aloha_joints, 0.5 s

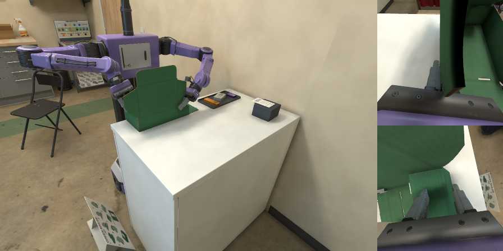R joints 108 74 69 133 53 68 51, 473 -202 1013, 48 23 -85, -1 -96 -27, 51. L joints 80 49 85 98 118 44 -86, 530 42 970, 10 -82 -56, -98 0 -18, 7. Torso joints 782. Base. Camera 1309 -523 1442, -66 54 -52, 61 79 4
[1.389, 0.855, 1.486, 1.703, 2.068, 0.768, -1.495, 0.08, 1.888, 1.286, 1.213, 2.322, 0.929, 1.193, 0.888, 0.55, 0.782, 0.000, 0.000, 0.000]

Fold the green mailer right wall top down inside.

[1.380, 0.848, 1.489, 1.696, 2.072, 0.765, -1.508, 0.00, 1.822, 1.024, 1.128, 2.249, 0.618, 1.394, 0.985, 0.55, 0.782, 0.000, 0.000, 0.000]
